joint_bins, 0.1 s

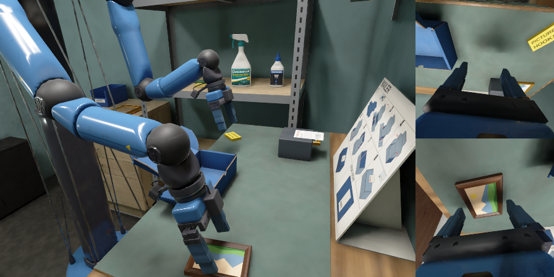R joints 2 34 54 6 -69 -18, 702 -216 933, 33 8 -94, -25 97 0, 94. L joints 1 5 113 1 -100 -1, 511 223 1015, 30 0 -95, 0 100 0, 74. Torso joints 808. Base. Camera 897 -537 1320, -49 78 -39, 86 51 -5

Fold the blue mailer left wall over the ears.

128 129 123 128 132 128 255 128 128 129 128 128 128 202 128 128 128 128
